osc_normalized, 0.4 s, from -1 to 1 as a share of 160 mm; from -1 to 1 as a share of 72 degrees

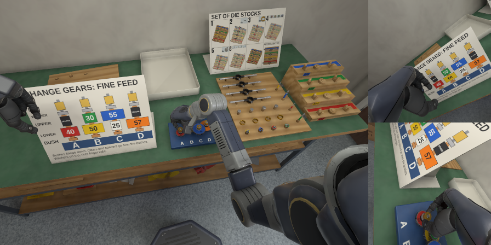R 507 -104 59, -1 0 -100, 73 68 -1, 6, tips 15 32 124, 16 61 125, 6 45 63, -10 42 56, -22 41 51. L 422 259 348, 0 0 -100, -100 0 0, 14, tips 15 -27 124, 15 -67 126, 7 -44 74, -10 -40 66, -21 -39 59. Base. Head -14 54. Camera 104 -17 683, 56 -14 -81, -25 -97 0

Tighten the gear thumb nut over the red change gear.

[-0.006, -0.002, 0.001, -0.002, -0.004, -0.604, 1.00, 0.000, 0.000, 0.000, 0.000, 0.000, 0.000, 0.000, 0.000, 0.000, 0.002, 0.009, -0.008, -0.002, 0.006, -0.005, 0.000, 0.000, 0.000, 0.000, 0.000, 0.000, 0.72, 0.000, 0.000, 0.000, 0.000, 0.000, 0.000, 0.000, 0.000, 0.000, 0.000, 0.000, 0.000, 0.000, 0.000, 0.000, 0.000, 0.000, 0.000, 0.000, 0.000]
